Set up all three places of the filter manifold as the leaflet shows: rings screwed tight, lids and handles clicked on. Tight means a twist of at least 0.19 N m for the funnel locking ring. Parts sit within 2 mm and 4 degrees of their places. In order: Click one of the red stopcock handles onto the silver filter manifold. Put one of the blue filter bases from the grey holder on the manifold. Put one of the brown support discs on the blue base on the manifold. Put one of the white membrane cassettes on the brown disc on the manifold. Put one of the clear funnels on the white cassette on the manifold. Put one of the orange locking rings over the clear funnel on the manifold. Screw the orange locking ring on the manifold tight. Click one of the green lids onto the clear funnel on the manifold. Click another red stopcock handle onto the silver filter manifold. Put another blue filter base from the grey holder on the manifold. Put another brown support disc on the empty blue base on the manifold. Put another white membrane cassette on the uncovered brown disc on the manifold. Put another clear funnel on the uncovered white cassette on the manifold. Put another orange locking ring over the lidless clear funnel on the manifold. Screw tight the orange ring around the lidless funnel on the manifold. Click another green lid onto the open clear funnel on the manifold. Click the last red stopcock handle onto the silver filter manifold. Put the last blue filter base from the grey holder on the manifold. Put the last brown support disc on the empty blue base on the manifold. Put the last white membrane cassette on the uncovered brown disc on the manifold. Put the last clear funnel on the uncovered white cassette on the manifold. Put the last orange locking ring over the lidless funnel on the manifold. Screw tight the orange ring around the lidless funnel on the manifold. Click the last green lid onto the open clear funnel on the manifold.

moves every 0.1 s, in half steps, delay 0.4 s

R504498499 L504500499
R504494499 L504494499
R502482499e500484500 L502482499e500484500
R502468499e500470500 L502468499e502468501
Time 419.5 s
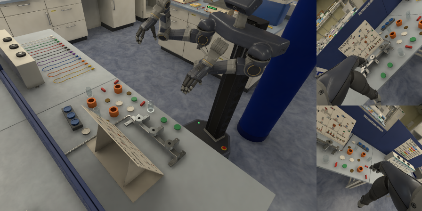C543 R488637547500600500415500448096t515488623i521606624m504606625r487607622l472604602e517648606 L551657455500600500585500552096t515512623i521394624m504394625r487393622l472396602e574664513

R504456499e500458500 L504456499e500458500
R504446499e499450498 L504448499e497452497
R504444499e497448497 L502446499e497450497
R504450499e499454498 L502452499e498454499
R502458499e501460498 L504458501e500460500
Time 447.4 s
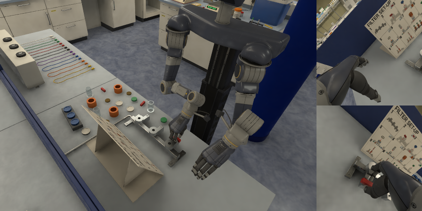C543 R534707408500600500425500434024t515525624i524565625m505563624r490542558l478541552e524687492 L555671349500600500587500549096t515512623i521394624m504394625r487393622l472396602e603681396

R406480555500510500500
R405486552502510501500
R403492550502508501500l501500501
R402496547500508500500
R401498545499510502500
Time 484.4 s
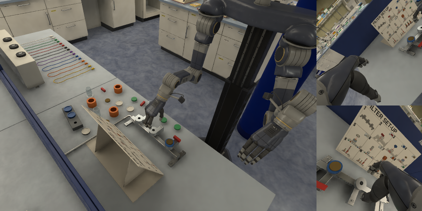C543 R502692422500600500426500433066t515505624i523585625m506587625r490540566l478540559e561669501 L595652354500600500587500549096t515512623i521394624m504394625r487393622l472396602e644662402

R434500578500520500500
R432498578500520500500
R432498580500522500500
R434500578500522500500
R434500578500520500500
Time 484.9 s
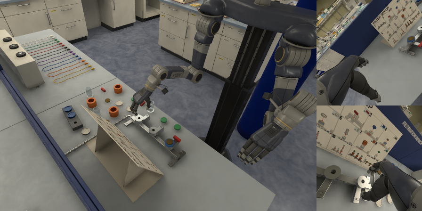C543 R483692444500600500414500449061t515509625i523585625m506585625r490540566l479539560e562669503 L595652354500600500587500549096t515512623i521394624m504394625r487393622l472396602e644662402

R434500578501520502500
R434504578501520502500
R434510578500520500500
R437520577500522500500
R441528570501520502500
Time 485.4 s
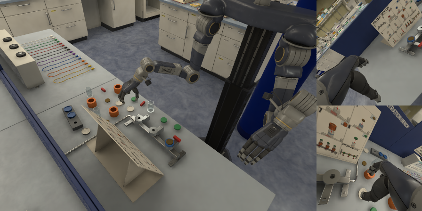C543 R464692465501600500406501467062t515508624i523585625m506586625r490540566l479539560e556668501 L595652354500600500587500549096t515512623i521394624m504394625r487393622l472396602e644662402

R460536550501516502500
R479536529500512500500
R494522513
R499506502501502502500
hold
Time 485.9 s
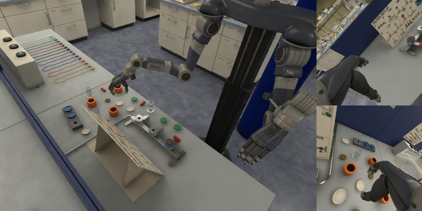C543 R446697486500600500401500486062t515508624i523585625m506586625r490540566l479539560e546665500 L595652354500600500587500549096t515512623i521394624m504394625r487393622l472396602e644662402

hold
hold
hold
R504498501
hold
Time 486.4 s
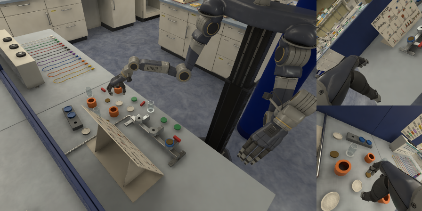C543 R443702490500600500400500492062t515508624i523586625m506586625r490540566l479539560e545665500 L595652354500600500587500549096t515512623i521394624m504394625r487393622l472396602e644662402

hold
R502498501
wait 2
R502516499
R502536499
R502550501
R502556501
R502558501
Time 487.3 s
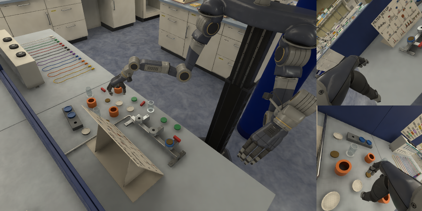C543 R443702490500600501400500492062t515508624i523586625m506586625r490540566l479539560e545665500 L595652354500600500587500549096t515512623i521394624m504394625r487393622l472396602e644662402

R501556502
R501540502
R502520501
R502506501
hold
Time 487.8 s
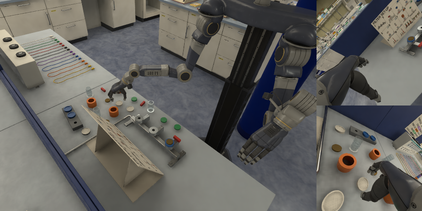C543 R443717489500600501400500492062t515508624i523586625m506586625r490540566l479539560e546665500 L595652354500600500587500549096t515512623i521394624m504394625r487393622l472396602e644662402

hold
Rt500504500i500496500m500496500
Rt500512500i500488500m500488500
Ri500488500m500488500
Rt500511500i500488500m500488500
Rt500498500i501500500m500499500
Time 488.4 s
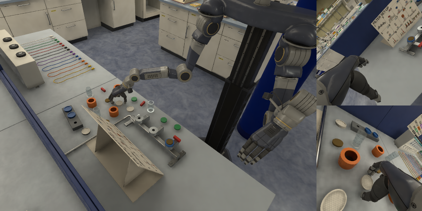C543 R443722489500600501400500492062t515508624i523585625m506585625r490540566l479539560e547665500 L595652354500600500587500549096t515512623i521394624m504394625r487393622l472396602e644662402

Rt500504499i500499499m500500499l500500499
Rt501511498i499497499m500498499r500500497l500500497
Rt501515497i499493499m500495499
Rt501513498r500500497l501500497
Rt501513498i499491499m500492498r500500497l501501498
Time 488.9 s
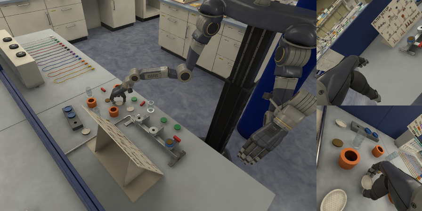C543 R443722489500600501400500492042t515516625i524574626m506573626r490540566l479539560e547665500 L595652354500600500587500549096t515512623i521394624m504394625r487393622l472396602e644662402

Rl501501498
Rr500500497l500500498
Rt500514497l500500498
R502500501r500501497l500500498
R502496501
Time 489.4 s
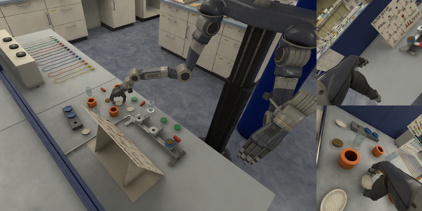C543 R443722489500600501400500492040t515519624i524574625m506574625r490540562l479540556e547665500 L595652354500600500587500548096t515512623i521394624m504394625r487393622l472396602e644662402

R502480499500498500500r500501498l500501498
R506458495500494500500
R515434486500486500500
R527418473498480499500t501514498r499501499l500501499
R543422456498478499500
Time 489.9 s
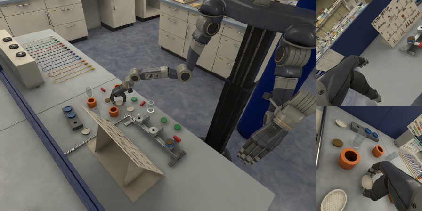C543 R443720489500600500400500491040t515519624i524573625m506574625r490541558l479541552e547666500 L595652354500600500587500549096t515512623i521394624m504394625r487393622l472396602e644662402

R553434443500476500500
R560446433501476498500r500502499
R563456429501476498500
R566464428500476500500
R568470427498476499500
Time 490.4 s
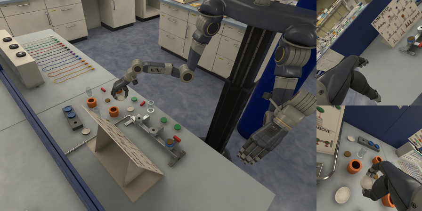C543 R450703481499600500403499476040t515518624i524573625m506574625r490542556l478542551e550666501 L595652354500600500587500549096t515512623i521394624m504394625r487393622l472396602e644662402

R568476427499478498500
R566480426501478498500
R568482427500476500500
R569484425498476499500
R569486425499476498500
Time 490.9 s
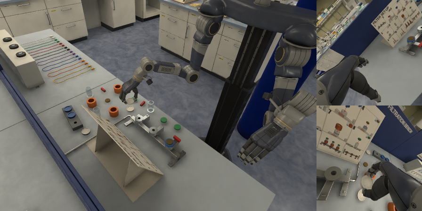C543 R468692461499600500411499455040t515518624i524573625m506574625r490543556l478542551e557668502 L595652354500600500587500548096t515512623i521394624m504394625r487393622l472396602e644662402

R569488425500478500500
R567490424500478500500
R569492425499476498500
R569492425498476499500
R569494425500478500500
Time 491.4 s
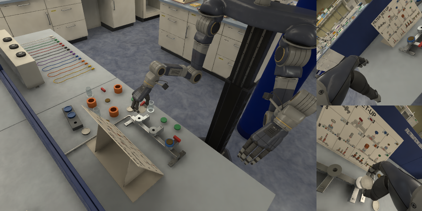C543 R488687438499600500424500435040t515518624i524573625m506574625r490543556l478542551e561669502 L595652354500600500587500549096t515512623i521394624m504394625r487393622l472396602e644662402

R567494424500478500500
R566496426498476499500e479494479
R568496427498476499500
R565498430500478500500
R555498442498482499500
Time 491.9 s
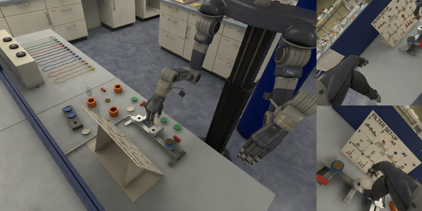C543 R505686418500600501439500421040t515518624i524573625m506574625r490543556l478542551e559668499 L595652354500600500587500549096t515512623i521394624m504394625r487393622l472396602e644662402

R539498460498488499500
R520498481
R506498495500498500500
hold
R499498504498500499500
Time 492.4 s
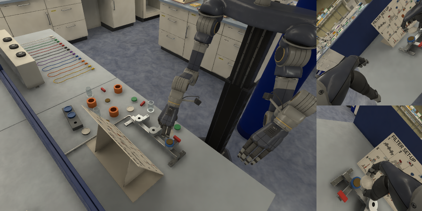C543 R522686399500600500456500410040t515518624i524573625m506574625r490543556l478542551e554666492 L595653354500600500587500549096t515512623i521394624m504394625r487393622l472396602e644662402

Rt502515497
R499502504
R499516504
R499534504
R499554504
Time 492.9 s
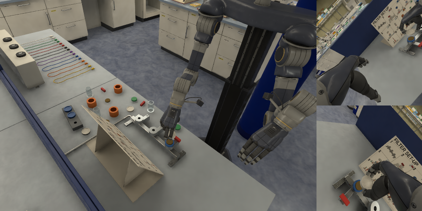C543 R523685398500600500457500410040t515518624i524573625m506574625r490543556l478542551e554666490 L595652354500600500587500548096t515512623i521394624m504394625r487393622l472396602e644662402

R499564504
R501546502
R501522502
R501508502
R501506502
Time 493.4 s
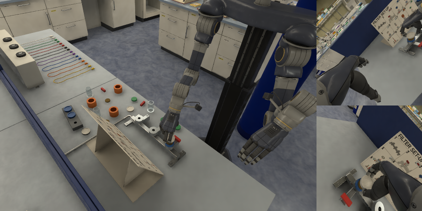C543 R523697398500600500457500410040t515519624i524573626m506574625r490543556l478542551e556667493 L595652354500600500587500549096t515512623i521394624m504394625r487393622l472396602e644662402

hold
hold
Rt501511499i500494499m500495499
Rt500504500i500498500m500498500
Rt500499500i500501500m500501500
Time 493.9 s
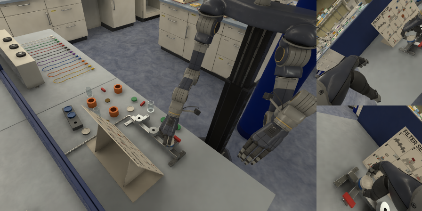C543 R523700398500600500457500410040t515519624i524573626m506574625r490543556l478542551e557667494 L595652354500600500587500549096t515512623i521394624m504394625r487393622l472396602e644662402

Rt500498500i499502500m500502500
Rt500497500i500503500m500503500
Rt500496500i500504500m500504500
Rt500495500i500507500m500506500r500498504l500498503
Rm500505500l500499503
Rt500498500r500498507l501498505
Rr500500504l501499503
Rr500500502
R499496502r500500502l500500502
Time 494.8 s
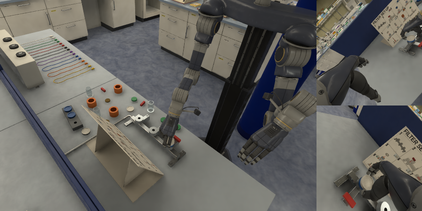C543 R523700398500600500457500410051t515513624i524579626m506579625r490543557l478542551e557667494 L595652354500600500587500549096t515512623i521394624m504394625r487393622l472396602e644662402

hold
Rr500500502l500500502
R501494504r500500502
R501480504l501500501
R499466510r500499501
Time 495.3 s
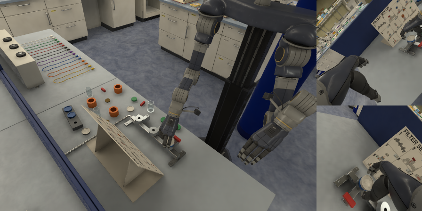C543 R523700398500600500457500410057t515511624i524582626m506582625r490541563l478540556e557667494 L595652354500600500587500549096t515512623i521394624m504394625r487393622l472396602e644662402

R488456538l500500501
R477456570
R471472589
R468486597
R467496601
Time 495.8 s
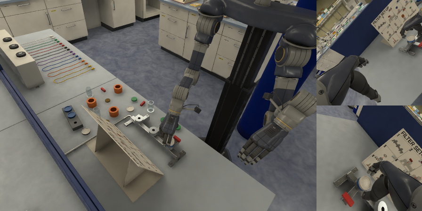C543 R523695399500600500457500410057t515511624i524582626m506582625r490540566l479540559e557667495 L595653354500600500587500549096t515512623i521394624m504394625r487393622l472396602e644662402

R468500599
R466500596
R466500598
R468500599
R468498599
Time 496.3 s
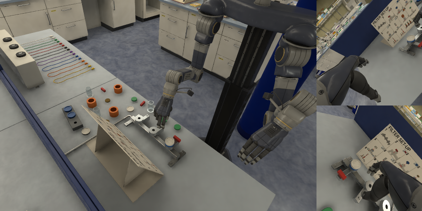C543 R514689424500600499457499410057t515511624i524582626m506582625r490540566l478540559e567670507 L595652354500600500587500548096t515512623i521394624m504394625r487393622l472396602e644662402

R468498599
R468502599
R466504598
R470508593
R477516570
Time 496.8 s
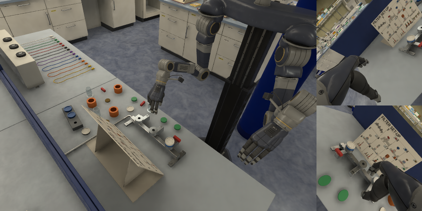C543 R506689449500600499457499410057t515511624i524582626m506582625r490540566l478540559e574669511 L595652354500600500587500548096t515512623i521394624m504394625r487393622l472396602e644662402

R486524546
R495516524
R500504508
hold
hold
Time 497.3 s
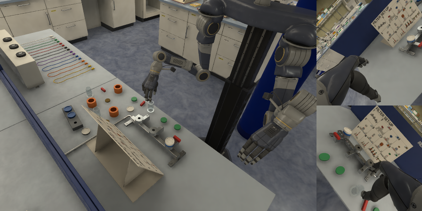C543 R497692474500600499457499410057t515511624i524582626m506582625r490540566l478540559e576669509 L595652354500600500587500549096t515512623i521394624m504394625r487393622l472396602e644662402

R502518501
R502538501
R501558502
R501572502
R502580501
